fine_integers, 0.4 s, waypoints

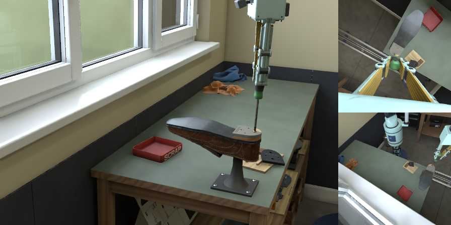R 589 599 1143, -1 0 -100, 13 -99 0, 31. Base. Camera 692 1875 1429, 12 -94 -31, -99 -13 2
58892,59944,114279,-31345,-2078,97,3072,0,0,0

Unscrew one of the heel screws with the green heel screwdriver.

59090,59970,114479,-30213,-8755,85,34,-17,-3,-3
